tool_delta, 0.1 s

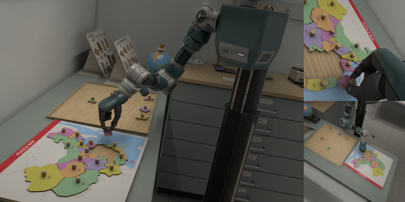R -92 487 1012, 2 100 1, -90 2 -44, 1, tips 15 36 124, 16 59 125, 6 44 64, -10 42 57, -22 41 52. Base. Camera 564, 5 33 94, 99 -14 0

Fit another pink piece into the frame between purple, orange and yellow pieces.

R558513500500500505499t501507498i501493498m500500500r500500500l501499501 B500500500
